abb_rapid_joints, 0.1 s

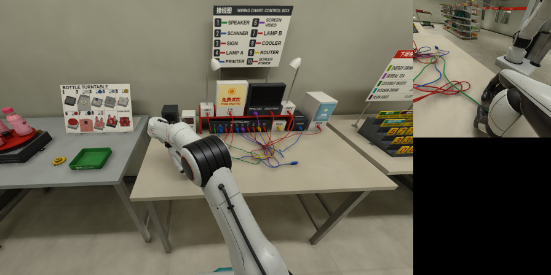R joints -30 45 68 -71 133 139, 597 157 2, 23 -36 -90, -84 -54 0, 4, tips 24 48 154, 25 85 156, 10 60 101, -14 59 90, -30 54 81. Torso joints 341. Base. Head -3 37. Camera 29 153 622, 80 -4 -60, -5 -100 0
MoveAbsJ [-30.3,44.8,68.3,-71.1,132.7,139.3], vmax, fine, tool0;
g_MoveTo 4.0;
Set_thumb [24.2,47.6,154.4];
Set_index [25.2,85.4,156.4];
Set_middle [9.5,60.3,100.8];
Set_ring [-14.0,59.0,89.7];
Set_little [-30.0,54.5,80.7];
Set_torso [341.0];
Set_base [0.0,0.0,0.0];
Set_head [-2.9,36.9];

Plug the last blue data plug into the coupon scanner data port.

g_MoveTo 9.5;
Set_thumb [24.4,43.7,154.9];
Set_index [24.7,89.6,156.1];
Set_middle [8.5,59.7,103.2];
Set_ring [-14.0,57.0,93.7];
Set_little [-29.5,54.0,82.3];
